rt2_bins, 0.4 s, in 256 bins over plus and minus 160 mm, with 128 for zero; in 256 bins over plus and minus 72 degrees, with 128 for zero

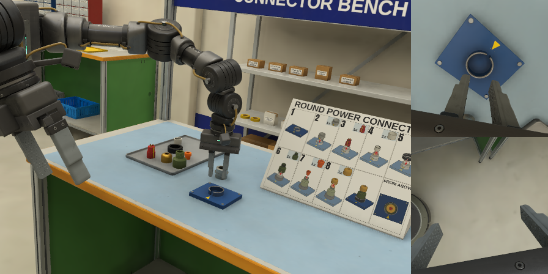R 385 -425 305, 42 2 -91, 66 -69 30, 110. L 634 161 71, 0 0 -100, -99 16 0, 28. Base. Camera 575 -962 551, 1 95 -32, 100 1 8

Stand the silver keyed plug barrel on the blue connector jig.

0 128 128 128 128 128 128 0 135 169 128 152 121 121 161 128 128 128
